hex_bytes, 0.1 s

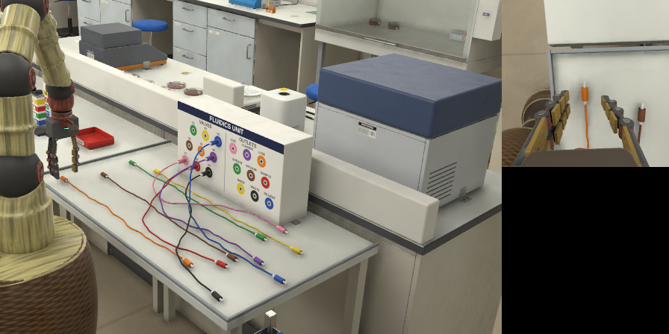R -568 842 1882, -3 100 4, 73 0 68, 58. Base. Camera 889, 2 39 92, 100 -4 0

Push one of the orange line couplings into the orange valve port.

8008008008008008008EB800800800
